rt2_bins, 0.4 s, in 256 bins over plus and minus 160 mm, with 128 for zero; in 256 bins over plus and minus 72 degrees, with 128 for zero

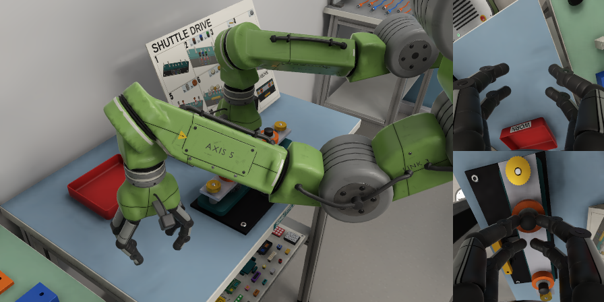R 429 107 966, 0 1 -100, 98 -18 0, 17, tips 19 -17 146, 18 16 147, -18 9 144, -18 -11 144. L 414 379 964, 0 -1 -100, 48 88 -1, 52, tips 19 34 147, 18 -34 147, -18 -34 147, -18 34 147. Base. Camera 37 727 1530, 45 -67 -59, -82 -57 2

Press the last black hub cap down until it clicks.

0 128 128 131 128 128 128 253 128 130 127 128 126 127 128 126 127 128 130 127 128 128 128 128 128 128 148 128 128 128 128 128 128 128 128 128 128 128 128 128 128 128
